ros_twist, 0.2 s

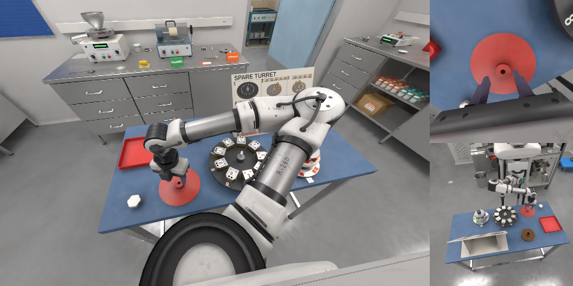R 520 94 52, 0 1 -100, -33 -94 -1, 50. Base. Head -9 49. Camera 247 -12 548, 65 -10 -75, -15 -99 0

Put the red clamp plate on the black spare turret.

twist: {linear: {x: 0.005, y: -0.010, z: -0.036}, angular: {x: 0.00, y: 0.00, z: 0.00}}
gripper: {position: 0.050}
cmd_vel: {linear: {x: 0.000, y: 0.000}, angular: {z: 0.00}}
head: {pan: 0.00, tilt: 0.00}
